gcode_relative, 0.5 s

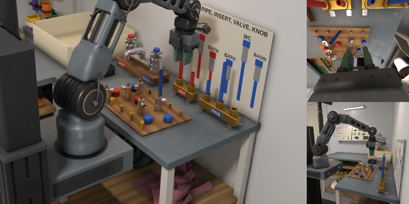R 531 92 982, 0 0 -100, 16 -99 0, 28. Base. Camera -546 -1057 1667, 56 67 -48, 79 -62 5

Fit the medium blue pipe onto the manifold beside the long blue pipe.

G91 G1 X-7.0 Y88.1 Z-46.9 A-0.1 B-0.2 C5.2 S27.8
